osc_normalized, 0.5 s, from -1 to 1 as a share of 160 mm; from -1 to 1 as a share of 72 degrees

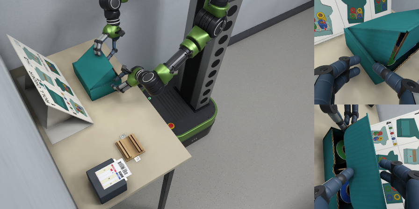R 503 -20 137, 69 48 -55, 66 -10 75, 46, tips 0 -32 146, 12 31 146, -12 31 146. L 514 117 87, 54 -55 -64, -66 -75 9, 21, tips 0 20 145, 12 -19 147, -12 -19 146. Base. Camera 879 905 1152, -35 -46 -82, -84 54 6

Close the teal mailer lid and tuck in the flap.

[-0.016, 0.014, -0.098, -0.020, 0.070, 0.030, 0.29, 0.000, 0.008, -0.001, 0.000, 0.000, 0.000, 0.000, -0.003, 0.006, 0.000, 0.000, 0.000, 0.000, 0.000, 0.000, 0.66, 0.000, 0.000, 0.000, 0.000, 0.000, 0.000, 0.000, 0.000, 0.000, 0.000, 0.000, 0.000]
